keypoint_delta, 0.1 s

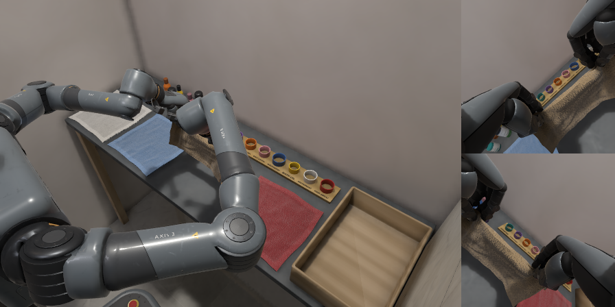R -60 727 726, 0 100 -2, 59 1 81, 0, tips 16 46 121, 25 59 125, 6 61 125, -13 53 121. L -190 726 837, -1 100 0, -73 -1 -68, 0, tips 17 -44 121, 25 -59 125, 6 -58 124, -13 -51 121. Base. Camera 933, -3 72 69, 100 4 0

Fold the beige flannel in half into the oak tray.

R500500500t506531481i498476488m500487494r500500500 L500500500t506467480i498527487m500513494r500500500
